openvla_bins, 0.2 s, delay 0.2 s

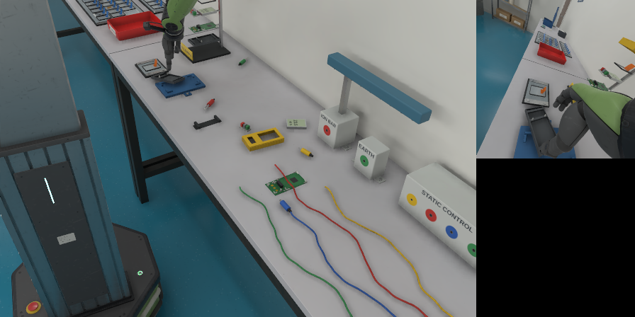R -236 -336 1581, -9 80 59, -10 -60 79, 71, tips 15 4 124, 24 90 125, 7 90 125, -10 40 66. Base. Camera 1635, 0 -77 -64

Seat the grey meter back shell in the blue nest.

125 127 130 128 153 138 190 128 128 128 128 128 128 128 128 128 128 128 128 128 128 128
